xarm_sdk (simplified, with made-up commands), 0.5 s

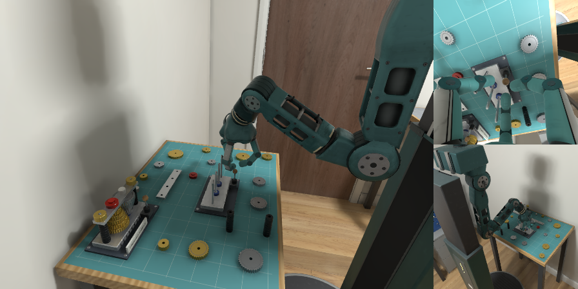R 341 -94 81, 0 0 -100, -64 77 0, 26, tips 0 -30 144, 15 9 137, -15 8 137. Base. Camera 287 497 461, 16 -87 -47, -98 -20 3
arm.set_servo_cartesian([341.3, -94.2, 80.6, -179.9, 0.3, -140.1])
arm.set_gripper_position(152)
arm.move_thumb(0.0, -30.3, 143.9)
arm.move_index(14.9, 8.6, 137.2)
arm.move_middle(-14.6, 8.5, 137.2)
base.move(0.0, 0.0, 0.0)

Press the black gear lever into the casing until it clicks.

arm.set_servo_cartesian([341.3, -94.2, 51.6, -180.0, 0.2, -140.1])
arm.set_gripper_position(148)
arm.move_thumb(0.0, -22.5, 136.4)
arm.move_index(17.8, 10.5, 136.1)
arm.move_middle(-17.3, 9.8, 136.1)
